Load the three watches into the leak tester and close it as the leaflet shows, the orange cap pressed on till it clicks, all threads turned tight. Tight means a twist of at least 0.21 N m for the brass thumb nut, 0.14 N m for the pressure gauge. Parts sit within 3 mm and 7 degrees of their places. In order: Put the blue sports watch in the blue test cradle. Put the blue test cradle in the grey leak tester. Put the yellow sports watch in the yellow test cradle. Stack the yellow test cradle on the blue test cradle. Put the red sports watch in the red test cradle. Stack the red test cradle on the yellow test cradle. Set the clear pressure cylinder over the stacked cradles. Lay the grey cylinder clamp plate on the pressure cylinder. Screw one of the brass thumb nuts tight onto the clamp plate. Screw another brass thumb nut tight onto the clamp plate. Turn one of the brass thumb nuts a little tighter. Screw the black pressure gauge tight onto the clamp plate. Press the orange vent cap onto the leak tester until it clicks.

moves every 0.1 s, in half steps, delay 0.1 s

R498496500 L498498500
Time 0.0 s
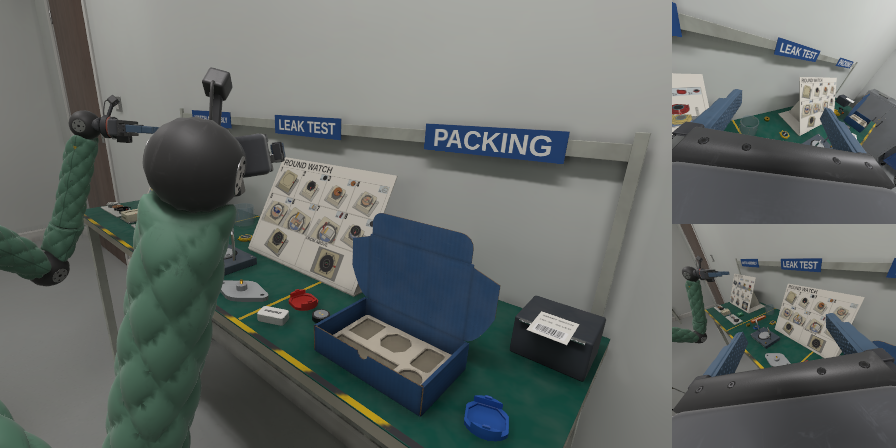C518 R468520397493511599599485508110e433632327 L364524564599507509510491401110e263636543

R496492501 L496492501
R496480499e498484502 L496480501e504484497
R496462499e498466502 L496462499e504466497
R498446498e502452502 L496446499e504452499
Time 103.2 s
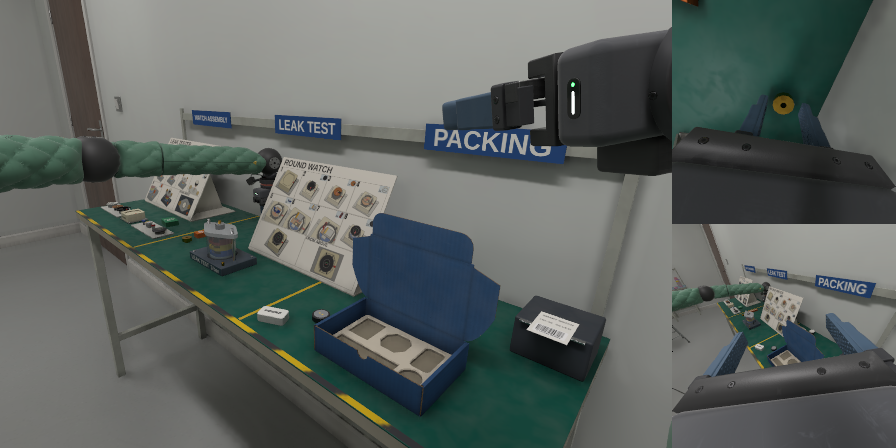C518 R541499334480511597597485521110e516612260 L448605571500600500568500573044e351535489

L498508498
L498500498
hold
hold
hold
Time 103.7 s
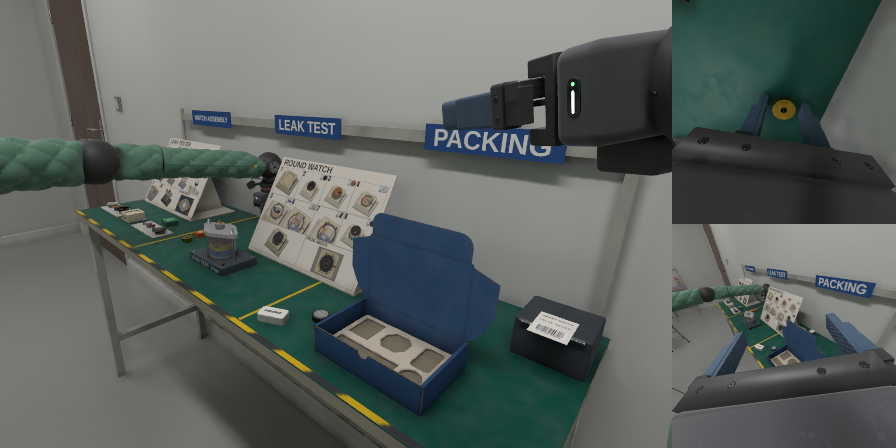C518 R541499334480511597597485521110e516612260 L448607571500600500568500573044e352536488

L498498498500500500474
hold
L498496498
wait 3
L498488498
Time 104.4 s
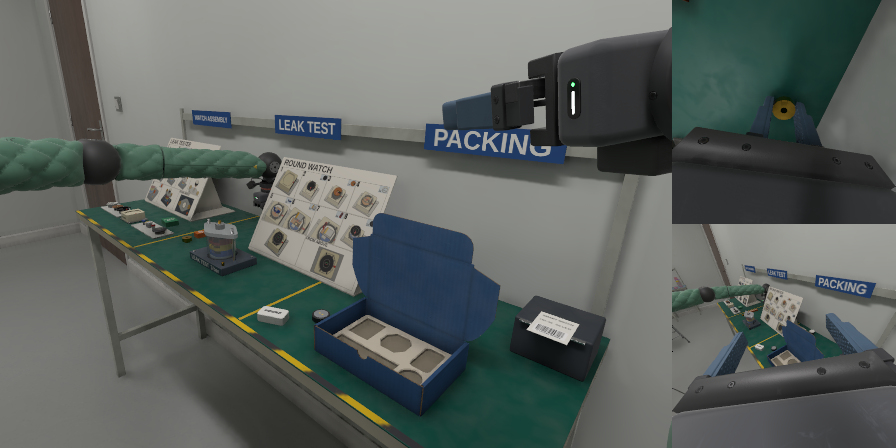C518 R541499334480511597597485521110e516612260 L448607571500600500568500573029e352536488

L497472496
L496448490500498500500
L495422483500494500500
L494400473500492500500
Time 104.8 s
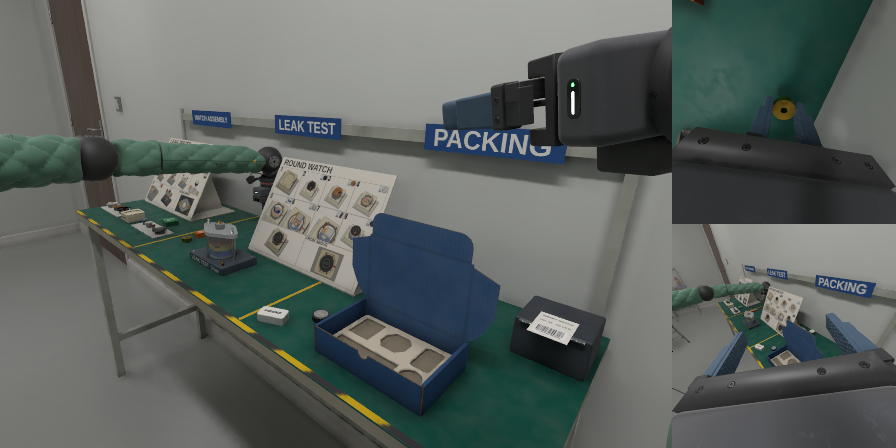C518 R541499334480511597597485521110e516612260 L448600570500600500568500574029e350534489

L494388464500492498500
L496384460498492498500
L493380459498492500500
Re499504504 L495384456500492500500e494452501
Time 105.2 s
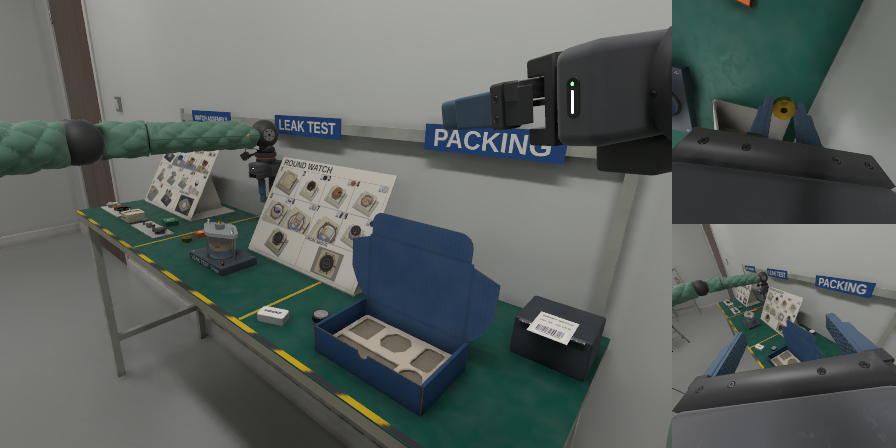C518 R541499334480511597597485521110e516612260 L447578563501600500563500578029e342525491

L495382454500490500500
L495382454498490500500
L492380453498490500500
L493386444500492500500
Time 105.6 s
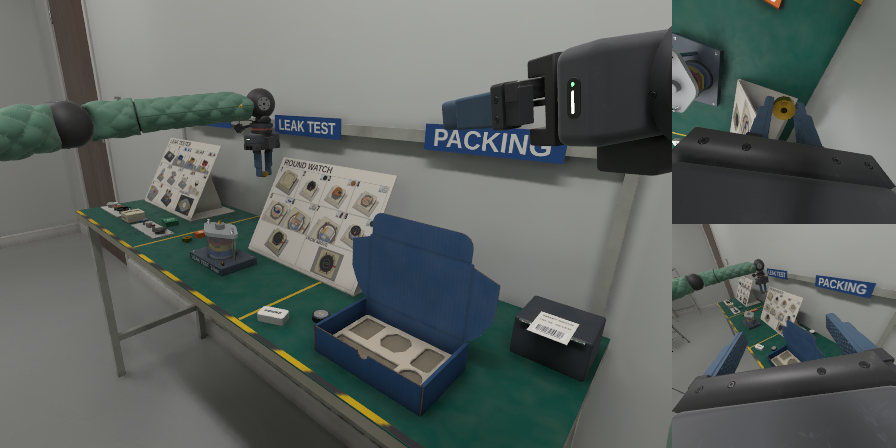C518 R541499334480511597597485521110e516612260 L446554554500600500558500582029e337514491

L491398431500492500500
L490416412500490500500
L487440397498490500500
L488474386498492500500
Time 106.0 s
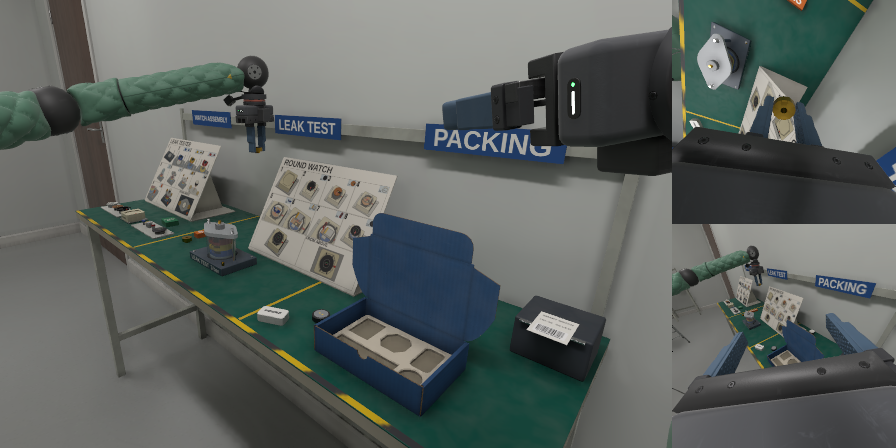C518 R541499334480511597597485521110e516612260 L444535539500600501552499585029e330506491

L487500385498492500500e472506500
L487528385498490500500e470516501
L487552393498490500500e476526502
L489576407498492500500e478534502
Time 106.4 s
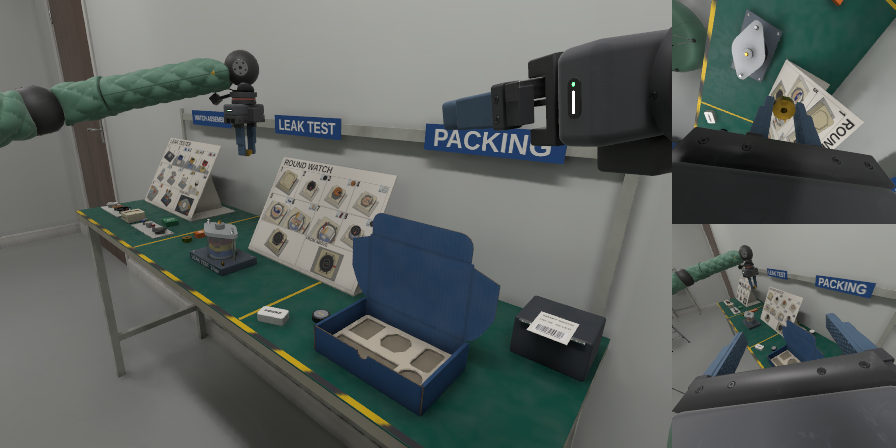C518 R541499334480511597597485521110e516612260 L442537516500600501546499589029e321507490

L491594418498492500500
L493602428498492500500
L491602435500490500500
L490598441500490498500
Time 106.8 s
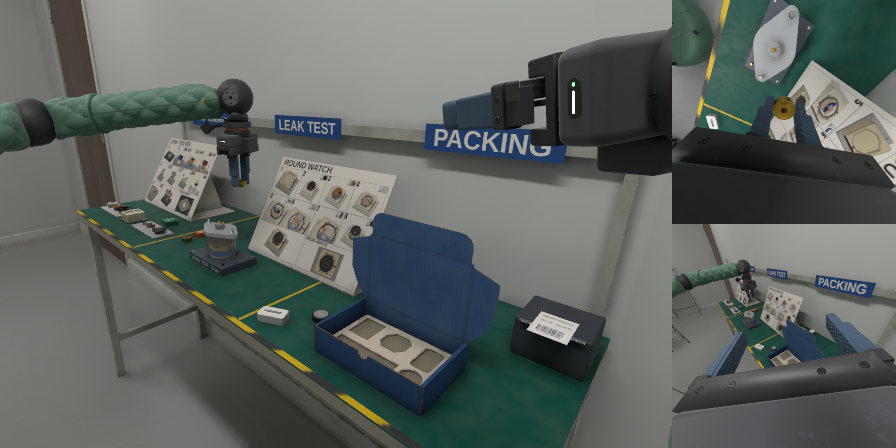C518 R541499334480511597597485521110e517612260 L441556500500600500541500591029e316514491

L493590446500492498500
L495570456
L495548468500498500500
L495524483
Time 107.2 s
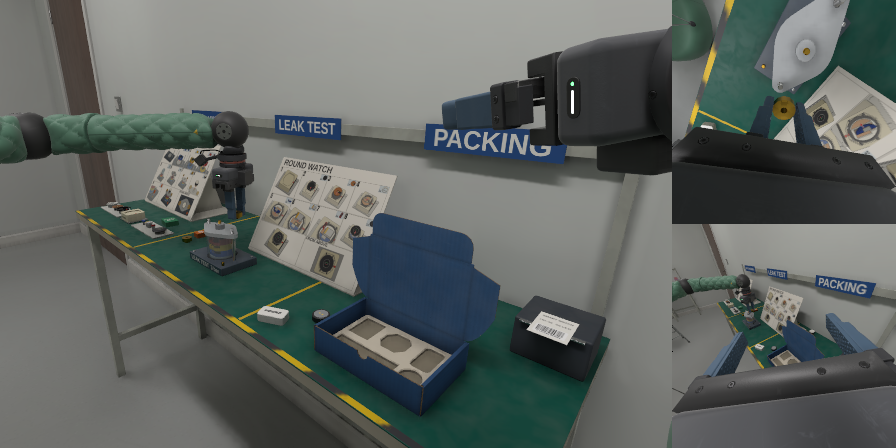C518 R541499334480511597597485521110e517612260 L440573490500600501537499593029e313522491

L497508492500498500500
hold
hold
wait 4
Re490498504 L490500502e504498499
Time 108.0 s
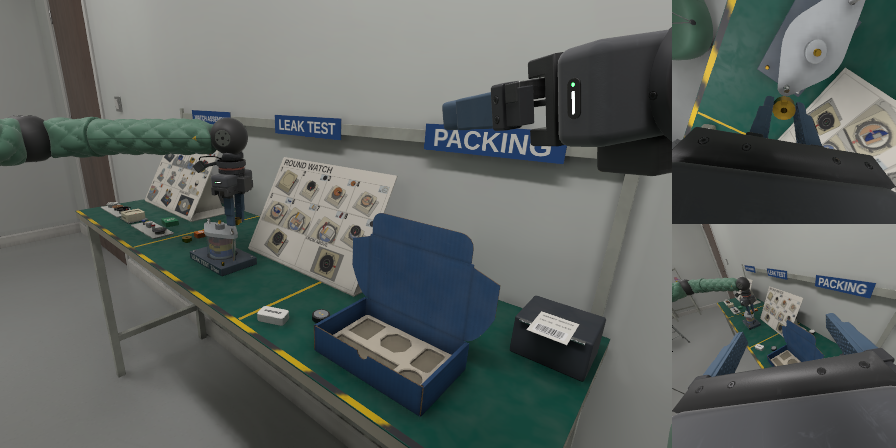C518 R541499334480511597597485521110e517612260 L440576488500600501536499593029e313523491

L483502505
L477504508
L479508505498500500500
L488508504
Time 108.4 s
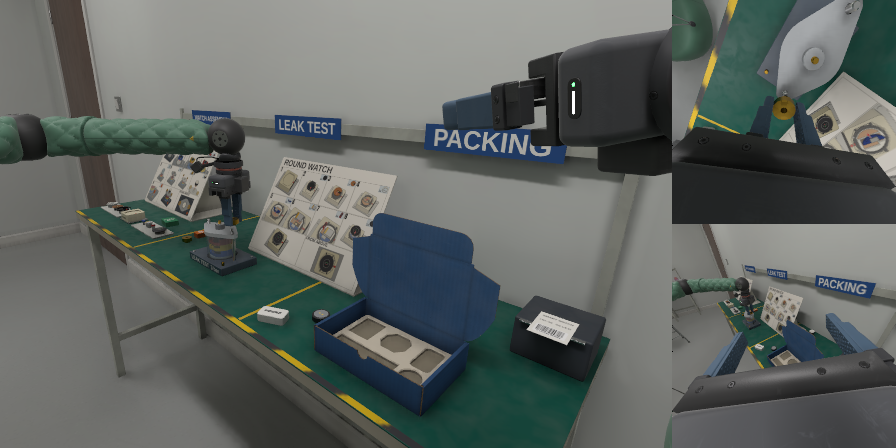C518 R541500334480511597597485521110e515611260 L437577489500600501536499593029e310523490

L496510501
L498512498
L498510498
L498512498
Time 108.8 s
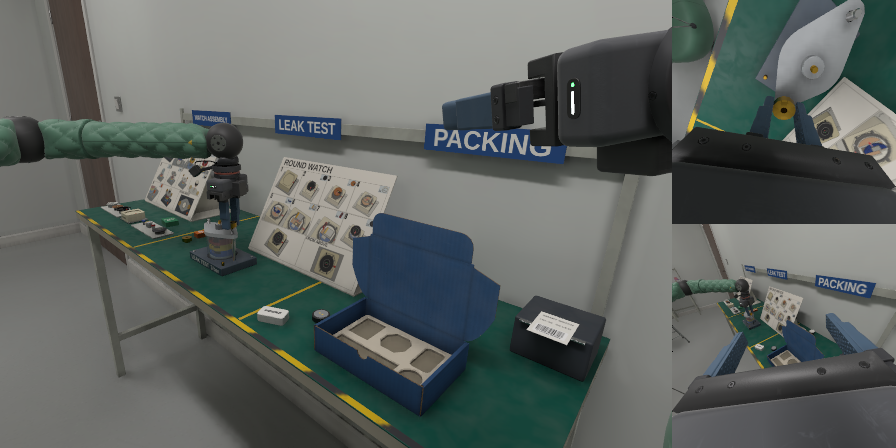C518 R541499334480511597597485521110e515611260 L436579490500600500536500593029e309524490

L498516498
L498518498
hold
hold
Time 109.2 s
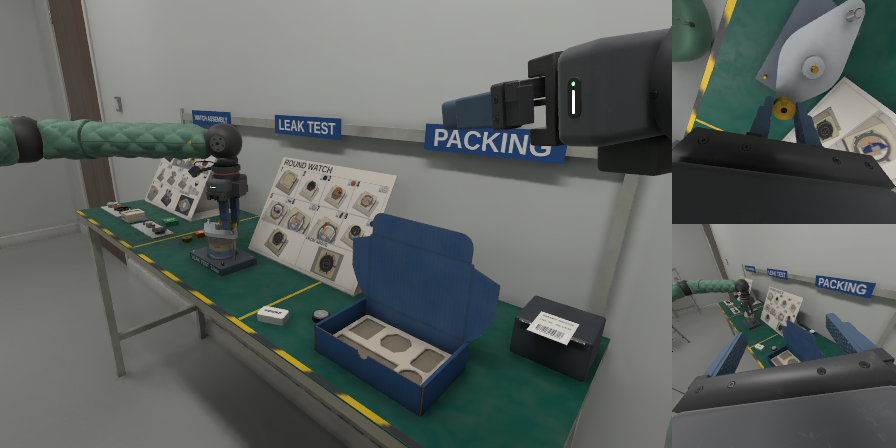C518 R541499334480510597597485521110e515611260 L436579490500600500536500593029e309524490

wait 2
L498508498
L498496498
L503486495
L509476492
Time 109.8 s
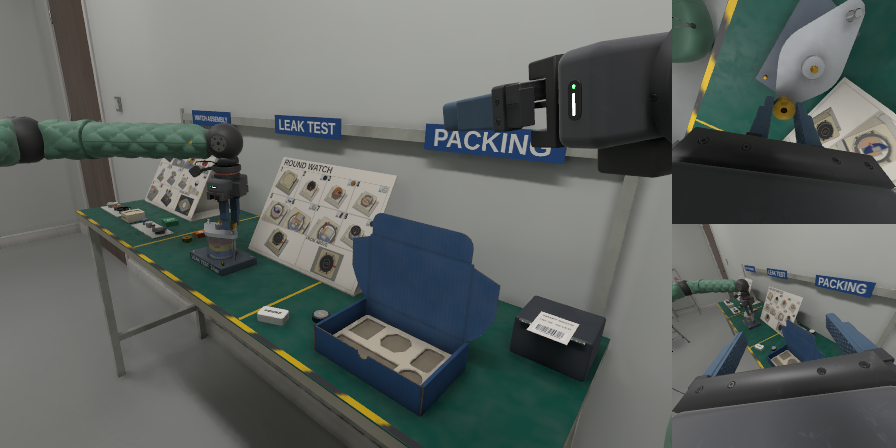C518 R541500334480511597597485521110e515611260 L436579490500600500536500593029e309524490

L515476490
L515484492
L509494494
hold
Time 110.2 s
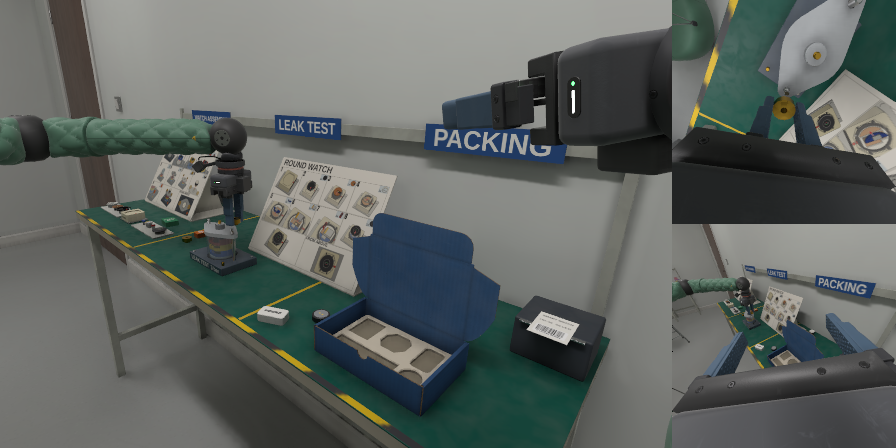C518 R541499334480511597597485521110e516611260 L439576488500600500536500593029e312523491

hold
hold
hold
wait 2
L490500502
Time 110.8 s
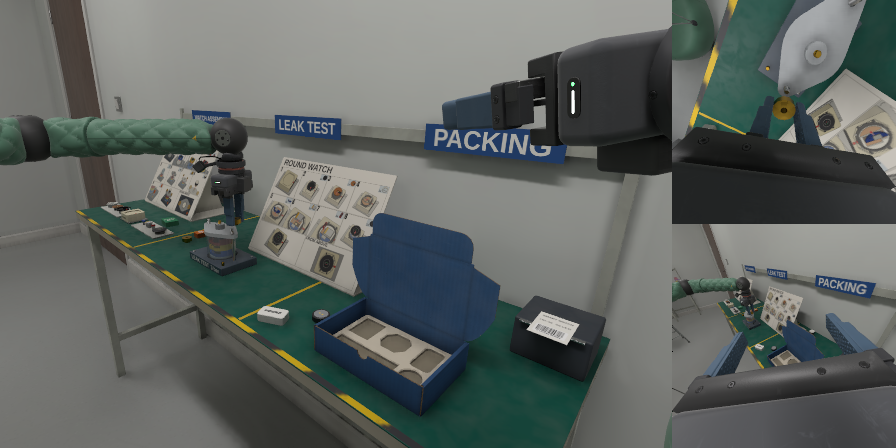C518 R541499334480511597597485521110e515611260 L439576488500600500536500593029e313523491

L483502505
L479504507
L483504505
L490508502
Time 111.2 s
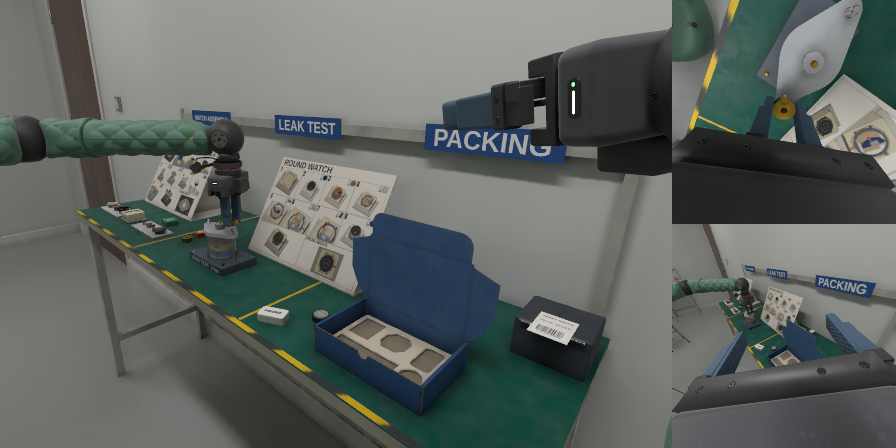C518 R541499334480511597597485521110e515611260 L436577490500600500536500593029e310523490

L496510501
L498512500
L498512498
L498512498
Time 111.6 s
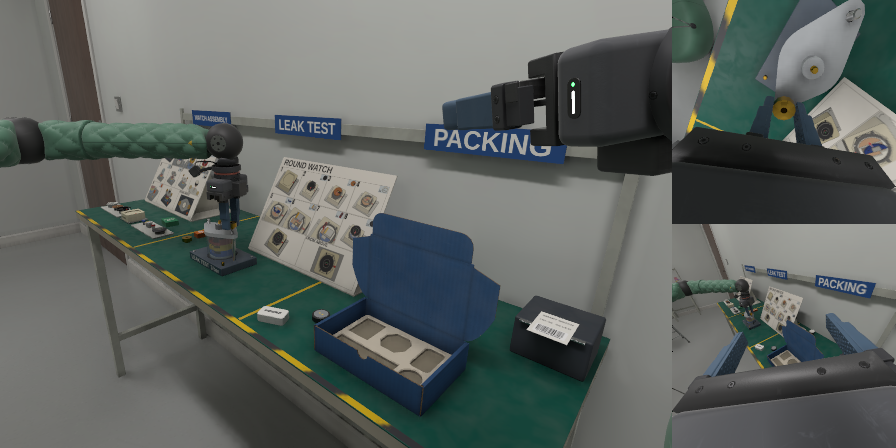C518 R541499334480511597597485521110e515611260 L436579490500600500536500593029e309524490

L498518498
L498518498500500502500e514504502
hold
hold
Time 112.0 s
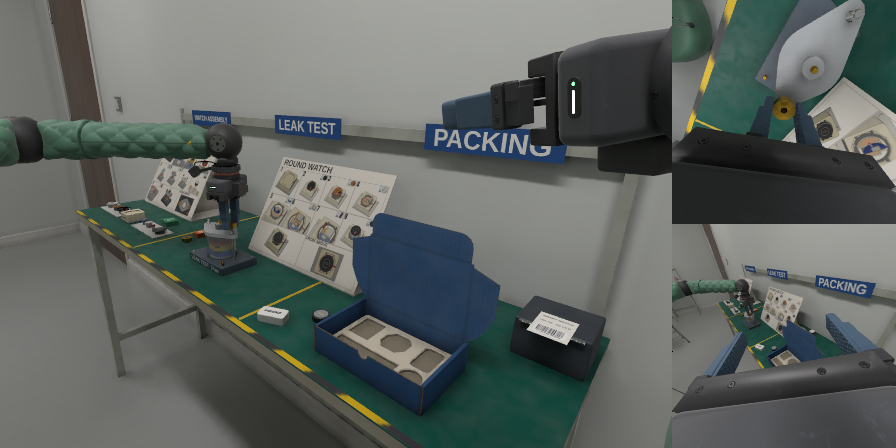C518 R541499334480510597597485521110e515611260 L436579490500600501536499593029e309524490

hold
hold
L498508498
L498498498
L503486495
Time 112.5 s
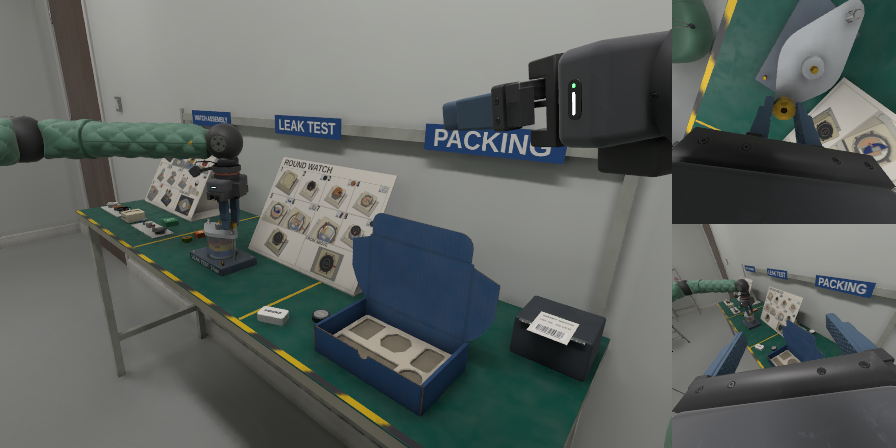C518 R541500334480511597597485521110e515611260 L436579490499600500536500593029e309524490

L509478492
L515476490
L515484492
L509492494
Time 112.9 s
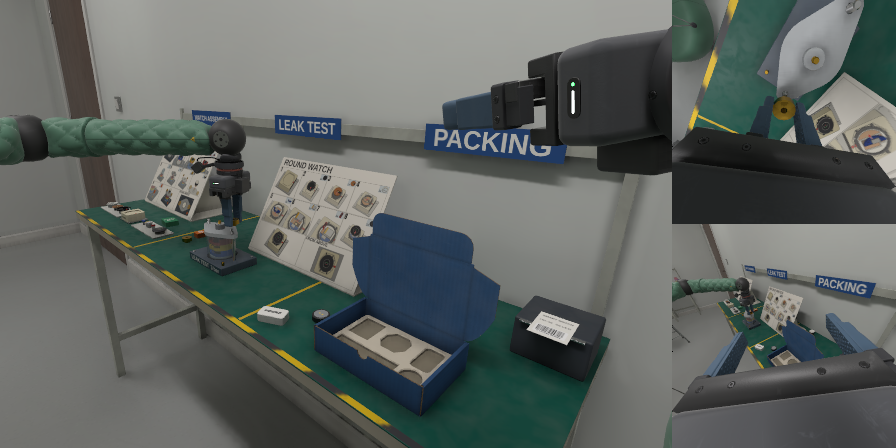C518 R541499334480511597597485521110e515611260 L438576489499600500536500593029e311523490

hold
hold
hold
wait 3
L492500501
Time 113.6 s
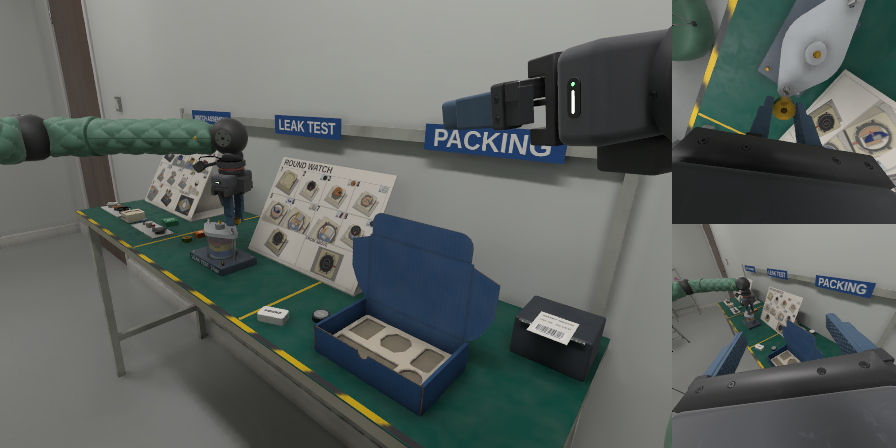C518 R541499334480511597597485521110e515611260 L439576489499600500536500593029e313523491

L486502504
L483504507
L485504506
L490508504
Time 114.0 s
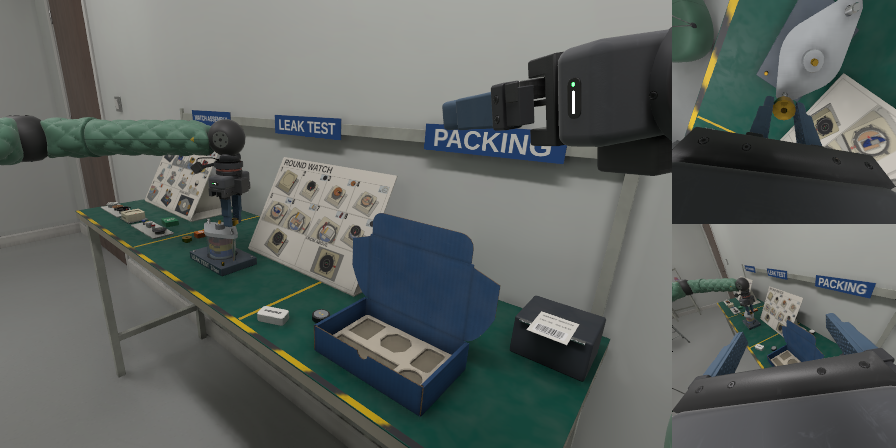C518 R541499334480511597597485521110e515611260 L437577490499600500536500593029e311523490

L496510499
L498512498
L500512498
L500512498
